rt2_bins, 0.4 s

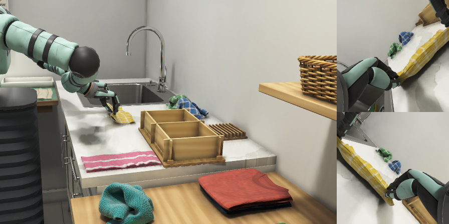R 443 -71 49, 34 2 -94, 94 5 34, 0, tips 13 32 105, 18 43 106, 3 40 105. L 444 113 48, 34 -1 -94, -94 3 -34, 0, tips 13 -30 105, 18 -41 105, 3 -43 104. Base. Camera 167 -1450 443, 33 90 -27, 94 -34 3

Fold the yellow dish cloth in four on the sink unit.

0 110 129 110 128 116 128 255 128 128 128 128 128 128 128 128 128 110 128 110 128 115 128 255 128 128 128 128 128 128 128 128 128 128 128 128
